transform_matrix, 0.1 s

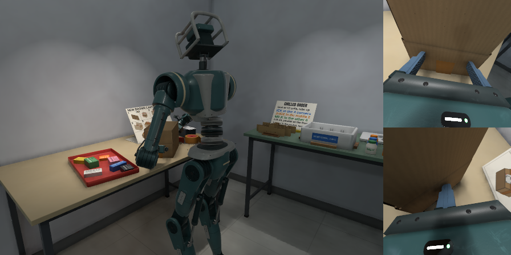R 523 -207 76, 17 82 -54, 95 0 30, 0. L 355 35 73, 57 -76 -32, -81 -58 -6, 101. Base. Camera -714 955 552, 63 -74 -24, -76 -65 0
right matrix: -0.251 0.952 0.172 0.523 0.569 0.002 0.822 -0.207 0.783 0.305 -0.542 0.076; gripper: 0.000
left matrix: 0.137 -0.810 0.570 0.355 -0.292 -0.583 -0.758 0.035 0.946 -0.063 -0.317 0.073; gripper: 0.101
base: 0.000 0.000 0.000

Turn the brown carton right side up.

right matrix: -0.255 0.955 0.149 0.522 0.553 0.018 0.833 -0.205 0.793 0.295 -0.533 0.078
left matrix: 0.140 -0.810 0.569 0.353 -0.295 -0.583 -0.757 0.038 0.945 -0.062 -0.321 0.074
